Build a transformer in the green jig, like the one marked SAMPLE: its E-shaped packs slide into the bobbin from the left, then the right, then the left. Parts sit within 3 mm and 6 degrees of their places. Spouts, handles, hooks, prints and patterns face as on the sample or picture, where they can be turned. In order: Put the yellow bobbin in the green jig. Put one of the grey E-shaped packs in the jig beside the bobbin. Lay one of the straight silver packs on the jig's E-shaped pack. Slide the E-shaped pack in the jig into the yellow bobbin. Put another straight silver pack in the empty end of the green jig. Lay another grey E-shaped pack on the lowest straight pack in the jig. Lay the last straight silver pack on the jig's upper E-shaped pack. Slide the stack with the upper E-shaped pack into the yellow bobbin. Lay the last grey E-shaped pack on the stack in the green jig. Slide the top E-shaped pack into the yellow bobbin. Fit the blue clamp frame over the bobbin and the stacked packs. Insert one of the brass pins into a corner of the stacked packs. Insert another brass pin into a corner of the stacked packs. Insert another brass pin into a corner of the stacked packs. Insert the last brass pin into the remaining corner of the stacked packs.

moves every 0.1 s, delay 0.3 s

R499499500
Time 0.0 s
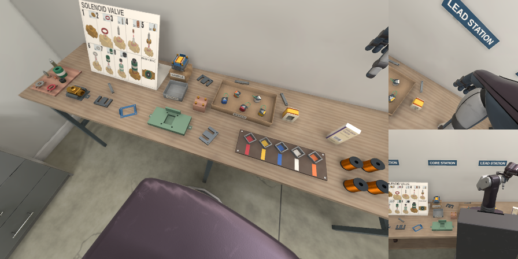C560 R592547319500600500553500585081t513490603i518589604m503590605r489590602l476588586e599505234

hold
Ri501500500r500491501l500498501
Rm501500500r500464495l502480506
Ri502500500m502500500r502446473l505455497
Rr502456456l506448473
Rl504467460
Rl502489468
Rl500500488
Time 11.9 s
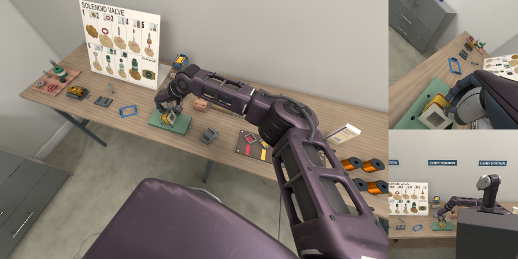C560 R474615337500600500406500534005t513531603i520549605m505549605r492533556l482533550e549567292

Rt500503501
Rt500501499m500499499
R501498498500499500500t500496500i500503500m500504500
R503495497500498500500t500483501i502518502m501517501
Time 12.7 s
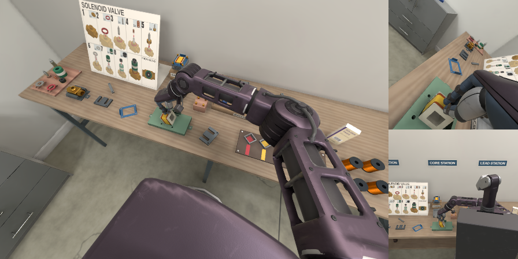C560 R474614336501600500405501533004t513530605i520545606m506548606r492534556l482533550e550566291

R546495450492470500500e539499486
R546496450491470499500e535487488
R537496459492475499500e526481492
R526497471494482499500e517483495
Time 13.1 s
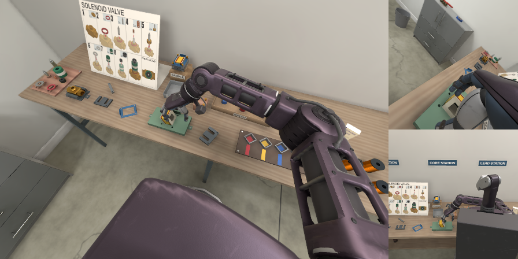C560 R487611323500600493400501506056t513505605i520573606m505574605r492534556l482533550e563568288

R514498484497490499500e508489498
R505499493498496499500e503495499
hold
hold
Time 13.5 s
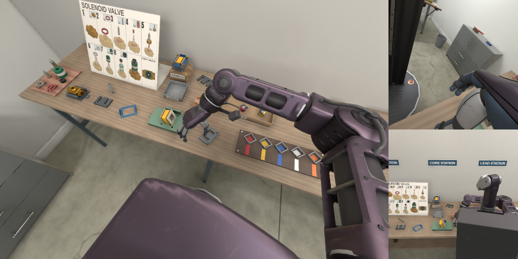C560 R502609306505599484404500471058t513504605i520574606m505575605r492534556l482533550e574562284

R499500500500500500500
hold
hold
R500501500
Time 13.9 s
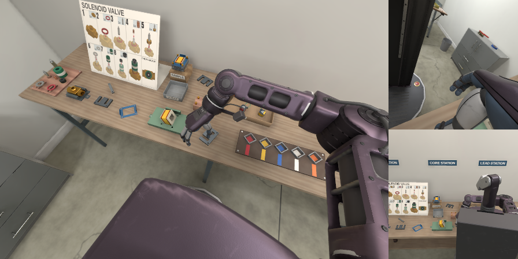C560 R504609305506598483405500468058t513504605i520574606m505575605r492534556l482533550e575561283

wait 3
B500502501
B501511505
B502526512
B503541519
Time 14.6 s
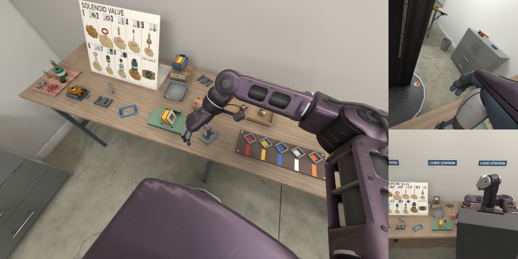C560 R504610305506598483405500468058t513504605i520574606m505575605r492534556l482533550e575561283

B503551523
B503554524
B503553524
B503543520
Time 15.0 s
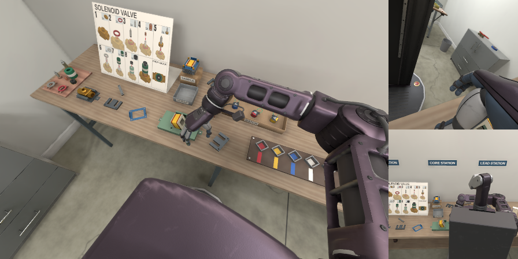C560 R503610305506598483405500468058t513504605i520574606m505575605r492534556l482533550e577561281

B503530514
B502514507
R502499497 B504508503
B510513506
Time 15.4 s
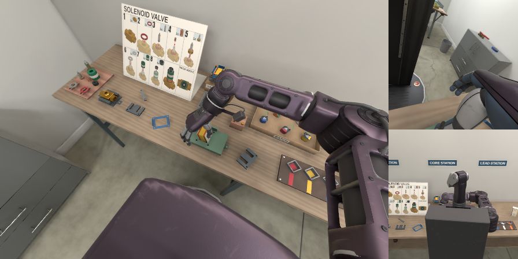C560 R504610304506598483405500468058t513504605i520574606m505575605r492534556l482533550e576561282

B519526512
B527538517
B533546519
B534548521
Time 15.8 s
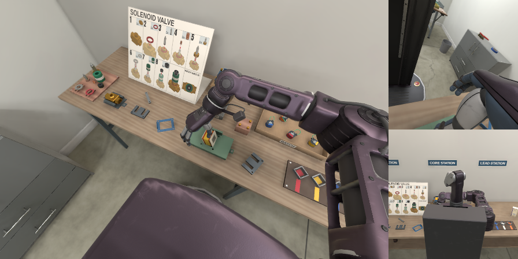C560 R504609305506599484405500468058t513504605i520574606m505575605r492534556l482533550e575561283

B533546521
B529542518
B524534514
B516522510
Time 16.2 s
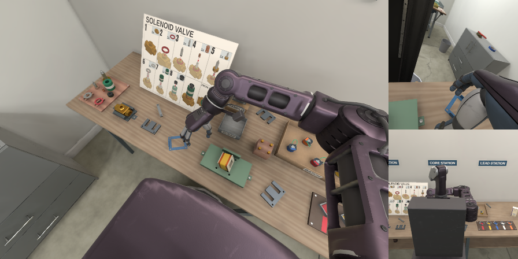C560 R504610304506598483405500468058t513504605i520574606m505575605r492534556l482533550e577561279

B507509505
hold
hold
hold
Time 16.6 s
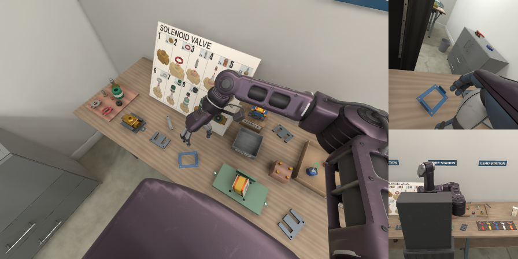C560 R504610304506598483405500468058t513504605i520574606m505575605r492534556l482533550e576561282

hold
hold
hold
hold
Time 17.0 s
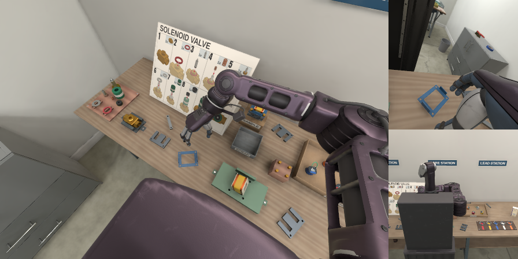C560 R504609305506598483405500468058t513504605i520574606m505575605r492534556l482533550e575561284

R505500494499496500500e502494500
R512501487498492499500e507487498
R522503476497485498500e511480496
R530504466495480497500e512477495
R537504459494475496500e512474494
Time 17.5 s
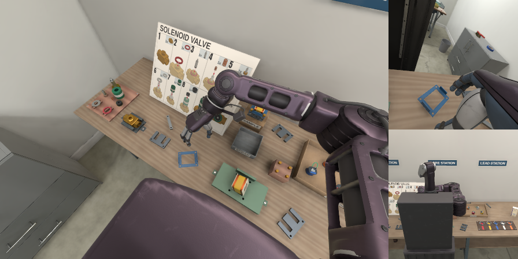C560 R505610304506598483406500466058t513504605i520574606m505575605r492534556l482533550e576560283

R540504456494473495500
R539504457494474495500
R535504461495476495500
R527503470496481496500
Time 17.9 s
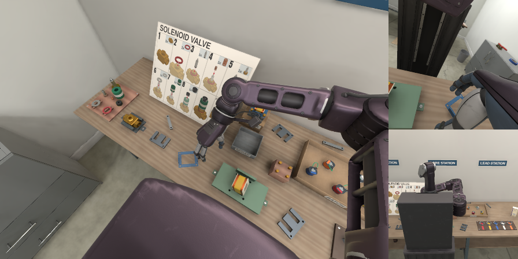C560 R517611291515597480418500442058t513504605i520574606m505575605r492534556l482533550e580551281

R517502481498488497500
R508501490499494498500
hold
hold
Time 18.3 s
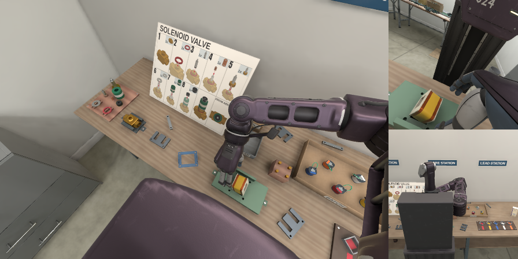C560 R531613276527594481441500419058t513504605i520574606m505575605r492534556l482533550e586550277

hold
R501504499499500499500
R503509498
R504514497
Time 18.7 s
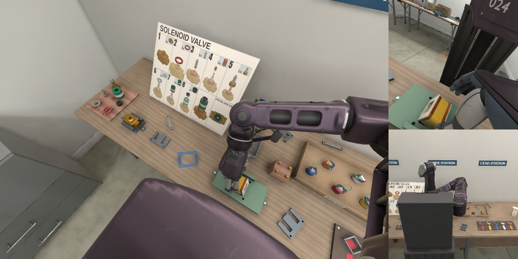C560 R534613273529594481446500416058t513504605i520574606m505575605r492534556l482533550e586549277

R504516497
R504514497500499500500
R503509498
R501504499500500500500
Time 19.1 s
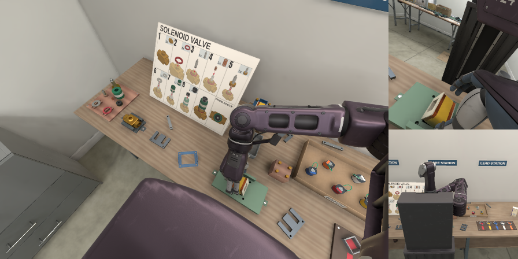C560 R535616272530593481446500416058t513504605i520574606m505575605r492534556l482533550e587551276

Re486470512
R499500500
Re485469512
Re485468513
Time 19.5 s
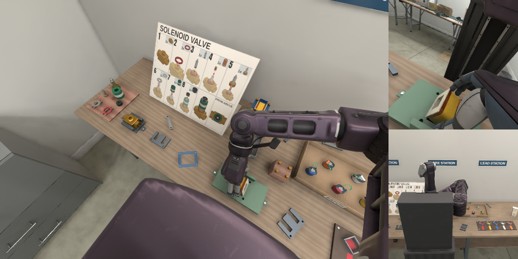C560 R536621272530593481446500416058t513504605i520574606m505575605r492534556l482533550e587554276

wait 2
Rt500503500i500497500m500495500
hold
Rt500503500m500495500
Rt500503500i500497500m500495500
Rt500503500i500496500m500495500
Rt500503500m500495500
R499500500t500503500i500496500m500500499
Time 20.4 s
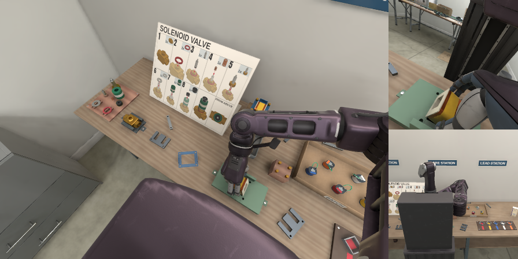C560 R536621272530593481446500416053t513506605i520572606m505571605r492534556l482533550e587554276

Rt500504500i500495500
hold
Rt500500499i500499499
Rt500507499i499495499m500496500r500500499l501500499
Rt501516498i499491499m500492499r500500497l501500498
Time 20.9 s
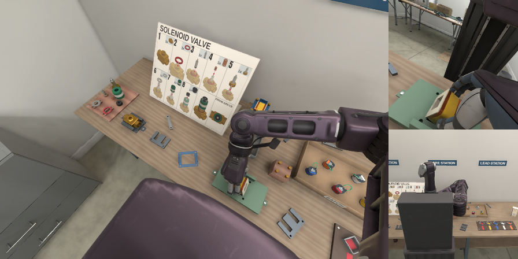C560 R536621272530593481446500416045t513510605i520567606m505568605r492534556l482533550e587554276

Rt501521496i499488498m500489498
Rl500500498
Rt501521496i499487498m500489498r500500498l500500498
Rr500500498
Rr500500498l500500498
Rr500500498
hold
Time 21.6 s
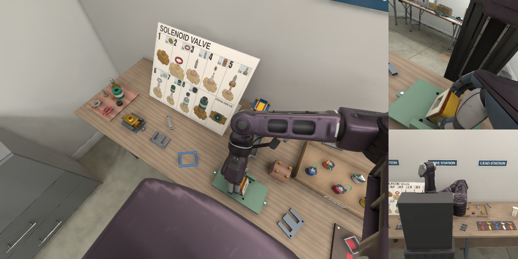C560 R536621272530593481446500416041t513512604i520566605m506566605r492533552l482533547e587554276

Rr500500498l500501498
R500498500502500503500e502490499
R501496499505500507500e508483496
R502495498507499510500t502521496m499489497r500501499l500501498e513482490
R503496498508499512500e515485485
R504498497509500514500e520493479
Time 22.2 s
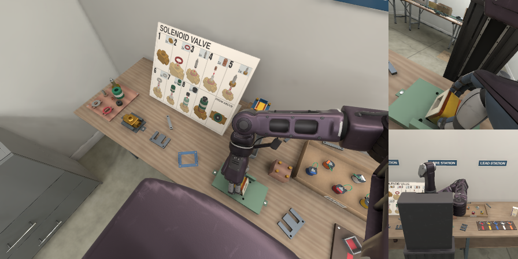C560 R536620272527595482446500416041t513512604i520566605m506566605r492533549l482534544e588553275

R505500497509500514500e523498475
R505502497507500511500r499501499e517505479
R503504498505500507500e512505485
R501505499502500504500
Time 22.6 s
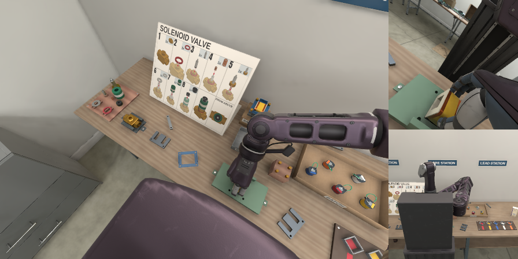C560 R537620271510599494446500416041t513512604i520566605m505566605r492534548l482535543e594547269

R500504500
R499503500500500500500
hold
hold
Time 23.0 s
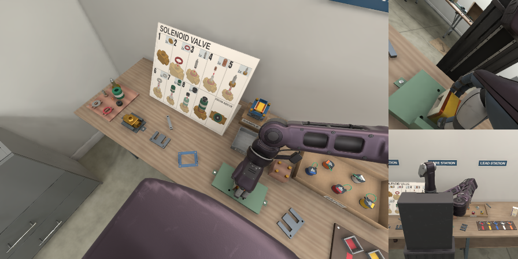C560 R538622270500600500447500415041t513512604i520566605m505566605r491535547l482535543e600549263

Rt501517497i499491499m500492498r500501500
Rt500506500i500497500m500497500
Rt500499500i500501500m500501500r500499500
Rt500497500i500503500m500503500r500499500
Rt500495500i500505500m500505500
Rt500496500
Rm500502500r500500501l500500501
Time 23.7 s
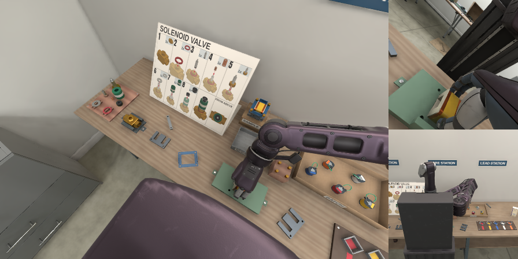C560 R538622270500600500447500415044t513510605i520567605m505567605r491535547l482535543e600550263

hold
Rr500500502
Rl500500501
R499499500
R499494500t500498500r500500501
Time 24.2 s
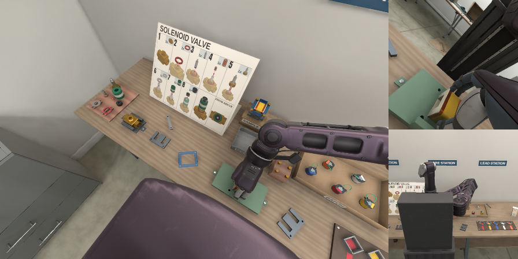C560 R538622270500600500447500415051t513507605i520572606m505571605r491535549l481535544e600550263

R499489500
R499487500r500500502l500500501
R499487500t500501500l501498503
Rl501499503
R499497500r500500502
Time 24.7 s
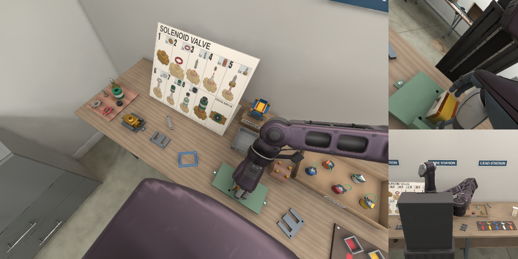C560 R538619270500600500447500415053t513506605i520572606m505571605r491535550l481535544e600549262

Rl500500501
Rr500500502l500500501
Rr500500502l500500501
R502498503500502500500t500488500i500512500m500513500l500500501
R506496507500507500500t500485499m500516500l500500501
R516495517500517500500i499510500r500499501
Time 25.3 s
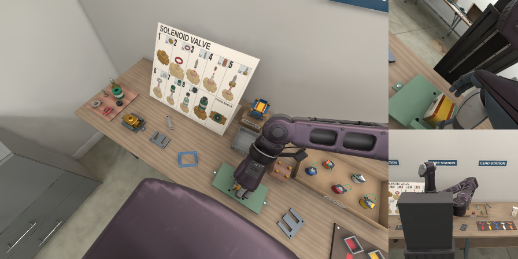C560 R538616270500600500447500415052t513507605i520572606m505571605r492534553l482534548e600547262

R529495530500529499500i500506499e515495475
R539498540500539499500e516496471
R546501546500545500500l500499501e514501472
R548505547500547500500i500501500e511506476
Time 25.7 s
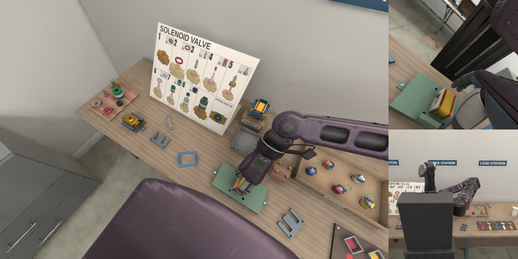C560 R543615275500600500433500426080t513493604i520584606m505586605r492534555l482534549e603546258

R549506549501548499500e508508482
R548508549501548499500l501500500e504506490
R548509549501548499500l501500500e502505496
R547512547500547499500e499507502
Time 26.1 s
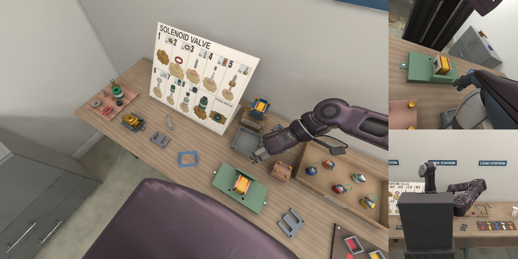C560 R562615294500600499402500480081t513492604i520587605m505587605r492533555l482533550e608546247

R546515546501546499500e497508508
R537515538501538499500
R525512527501527499500
R513507516501516499500
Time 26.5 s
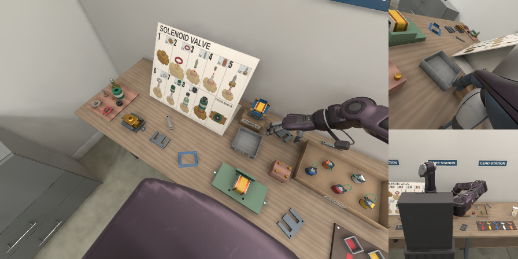C560 R583620314500600499411500546081t513492604i520587605m505587605r492533555l482533550e609549245

R505503507
hold
R498500500
hold
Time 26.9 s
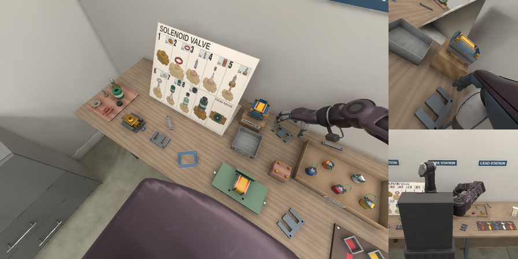C560 R593624323500600500432500573081t513492604i520587605m505587605r492533555l482533550e608552249

R498500500500500500500
hold
R499501500
R499505499
R499510499
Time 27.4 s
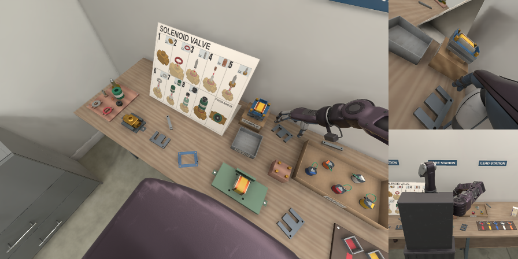C560 R593625324500600500432500574081t513492604i520587605m505587605r492533555l482533550e607552249

R499515500
R498515500
R498511500
R499506499
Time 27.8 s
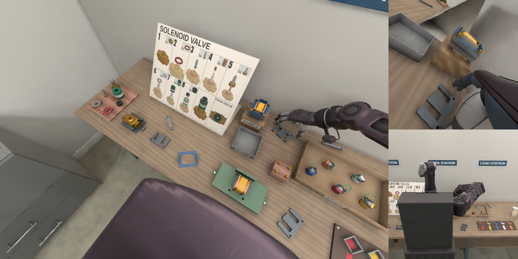C560 R593628324500600500432500574081t513492604i520587605m505587605r492533555l482533550e607554249

hold
hold
R499502500
hold
